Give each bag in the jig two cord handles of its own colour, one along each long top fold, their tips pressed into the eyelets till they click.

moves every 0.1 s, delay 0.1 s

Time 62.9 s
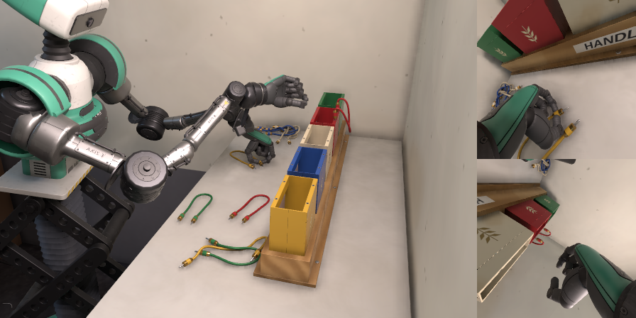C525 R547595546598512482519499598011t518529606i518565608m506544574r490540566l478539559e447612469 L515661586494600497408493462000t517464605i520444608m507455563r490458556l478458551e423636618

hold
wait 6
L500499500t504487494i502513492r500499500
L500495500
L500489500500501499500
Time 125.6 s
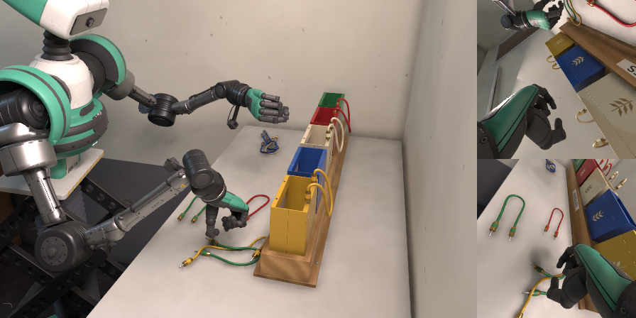C525 R487652470494600493565509575010t518529606i518565608m507543574r490540566l478539559e404642446 L534602541598510484516500599011t518471606i517435608m506456574r490460566l479461560e432626623

R491518508506499495500e476511511
R494518505504500496500
R497516503
R499512501
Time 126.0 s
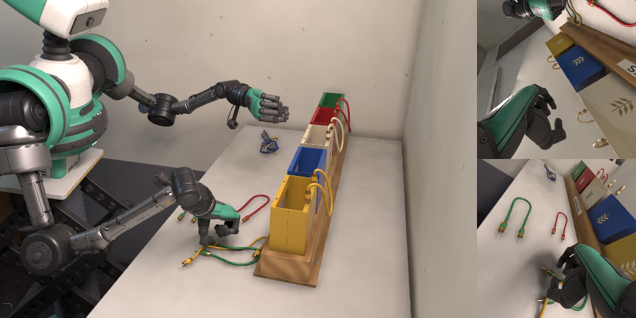C525 R485659473500600500565499576010t518529606i518565608m507543574r490540566l478539559e396646450 L534602541598510484516500599011t518471606i517435608m506456574r490460566l479461560e432626623

R500510500
Rt500499501
hold
hold
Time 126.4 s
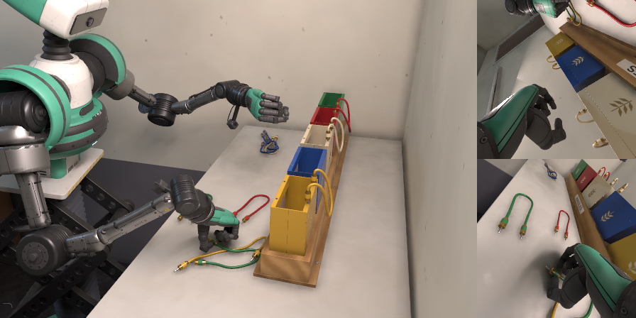C525 R485662473501600501565499576010t518529606i518564607m507543574r490540566l478539559e395646450 L534602541598510484516500599011t518471606i517435608m506456574r490460566l479461560e432626623

Rt500502501i500499501
Rt499504501i500496501
hold
R500501500t500504500i501496501
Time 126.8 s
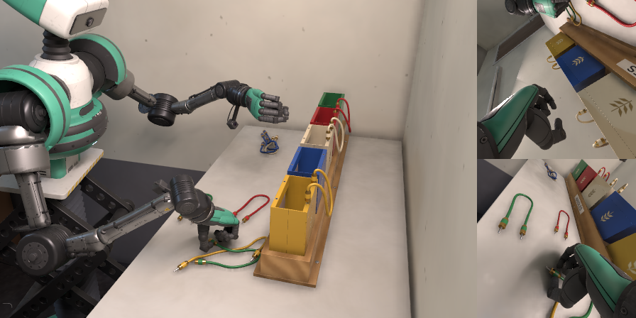C525 R485662473501600501565499576007t517531607i518562607m507543574r490540566l478539559e395646450 L534602541598510484516500599011t518471606i517435608m506456574r490460566l479461560e432626623

Ri500495501
hold
R499501499t500502500i500495500
Rt500499499i500499499
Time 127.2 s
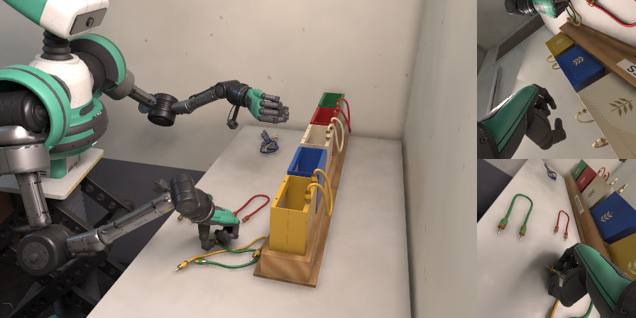C525 R485662473501600501565499576002t518534607i518559608m507543574r490540566l478539559e395646450 L534602541598510484516500599011t518471606i517435608m506456574r490460566l479461560e432626623

R499501499t501502498i501497498m500500498r500501498l501501499
Rt501505497i501496497m500500497r500500497l501501497
Rm500500497r500500497
Rt500505498i501495499m500500497r500500497l501500497
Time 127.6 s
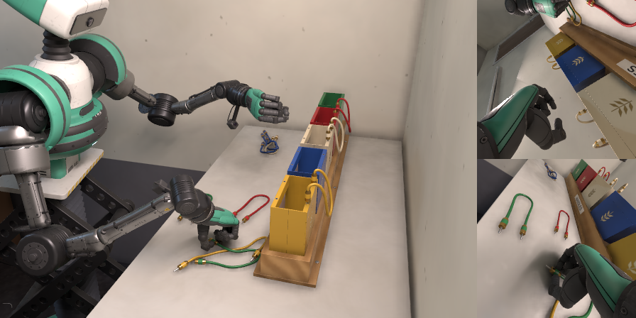C525 R485662473500600501565499576001t518535606i519557607m507544572r490540564l479540557e395646450 L534602541598510484516500599011t518471606i517435608m506456574r490460566l479461560e432626623

Rt500505498i501495499m500500497r500500497
Rm500500497r500500497l500500498
Rt501506498i501494498m500500497r500500497l500500498
Rm500500497l500500498
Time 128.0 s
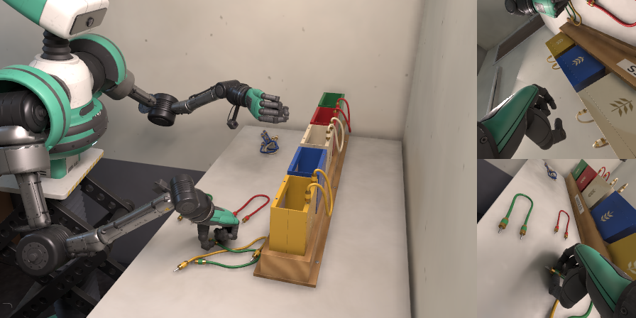C525 R485662473500600501565499576000t518535606i519557607m507544568r490540560l479540555e395646450 L534602541598510484516500599011t518471606i517435608m506456574r490460566l479461560e432626623

Rt501506497m500500497r500501497l500501498 Le499507493
L500499500e496515483
Rm500501497l500501498 Le495520477
Le494519475
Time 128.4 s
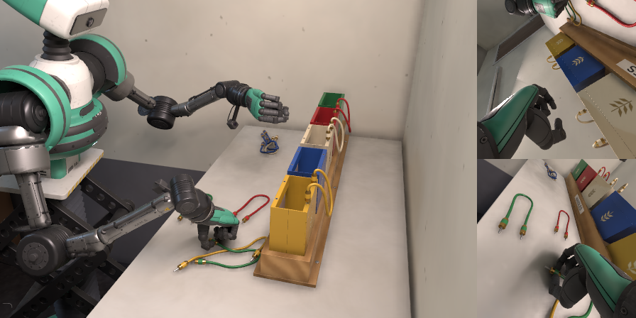C525 R485662473500600501565499576000t518535606i519556608m507544565r490541557l479541552e395646450 L534602541598510484516500599011t518471606i517435608m506456574r490460566l479461560e431631618

Rr499501499l500501499 Le496514481
hold
hold
Rr500502499
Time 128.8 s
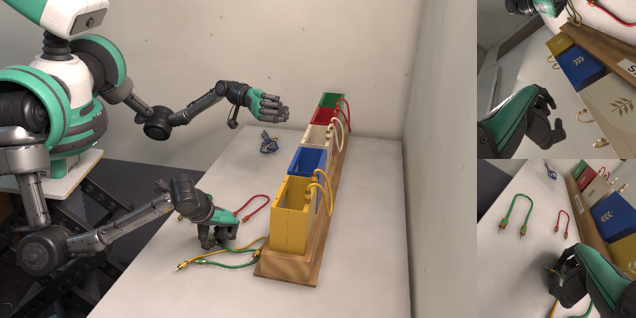C525 R485662473500600501565499576001t518535606i520556608m507545563r490542556l478542551e395646450 L534602541598510484516500599011t518471606i517435608m506456574r490460566l479461560e430634613

hold
R500500500i500494497r500501500
R500498500t501511495i501490495m500500501
R500494500t502514493i502488493
R500487500
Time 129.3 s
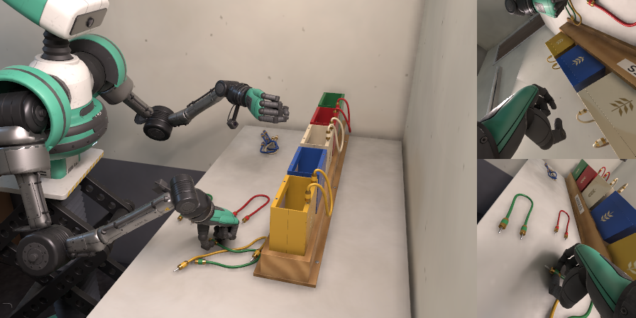C525 R484661473500600500565500576000t518535606i519556608m507545563r490543556l478542551e396646450 L534602541598510484516500599011t518471606i517435608m506456574r490460566l479461560e430634613

R500480500500499499500t502514493i503487493m500500499
R501471502499498497500i503487492
R502462504498496494500
R504455507497494491500
